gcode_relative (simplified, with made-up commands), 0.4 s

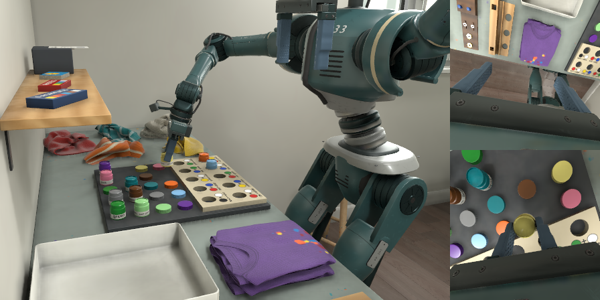R 458 -286 817, 30 -7 -95, -21 -98 1, 37. L 367 303 1161, 0 0 -100, 0 -100 0, 110. Base. Camera 739 903 1213, -35 -89 -30, -93 36 2

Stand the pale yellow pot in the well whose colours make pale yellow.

T1 G91 G1 X-53.0 Y44.5 Z-17.6 A0.0 B0.0 C0.0 S30.9
